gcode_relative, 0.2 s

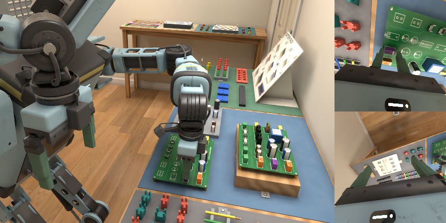R 380 -282 1118, 0 0 -100, 0 100 0, 110. L 522 19 898, -1 0 -100, -11 99 0, 34. Base. Camera 665 -589 1423, -29 83 -47, 94 33 2

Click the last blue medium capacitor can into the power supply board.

T2 G91 G1 X0.1 Y19.8 Z22.5 A0.0 B0.0 C0.0 S29.0
